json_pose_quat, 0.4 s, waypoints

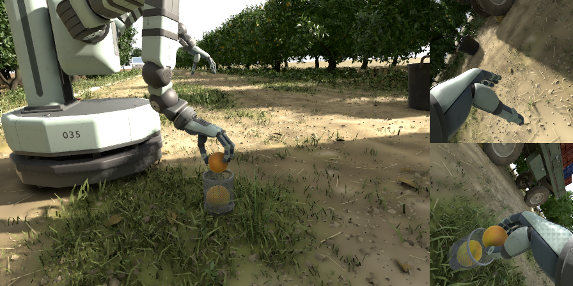R 385 -447 142, 18 -11 -98, 86 -47 21, 46, tips 13 10 105, 18 69 105, 4 70 105, -11 64 102. L 472 149 343, 0 0 -100, -100 0 0, 81, tips 13 10 103, 18 -89 104, 3 -89 105, -11 -90 102. Camera 235 -1093 374, 21 94 -28, 97 -23 -4
{"right": {"position": [0.385, -0.447, 0.142], "rotation": [0.091, 0.855, 0.507, 0.050], "gripper": 0.046, "thumb": [0.013, 0.010, 0.105], "index": [0.018, 0.069, 0.105], "middle": [0.004, 0.070, 0.105], "ring": [-0.011, 0.064, 0.102]}, "left": {"position": [0.472, 0.149, 0.343], "rotation": [0.000, -0.707, 0.707, 0.002], "gripper": 0.081, "thumb": [0.013, 0.010, 0.103], "index": [0.018, -0.089, 0.104], "middle": [0.003, -0.089, 0.105], "ring": [-0.011, -0.090, 0.102]}}

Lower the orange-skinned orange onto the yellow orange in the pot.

{"right": {"position": [0.386, -0.448, 0.132], "gripper": 0.032, "thumb": [0.013, 0.022, 0.104], "index": [0.018, 0.063, 0.105], "middle": [0.004, 0.064, 0.104]}, "left": {"position": [0.472, 0.150, 0.343], "rotation": [0.000, -0.707, 0.707, 0.001]}}
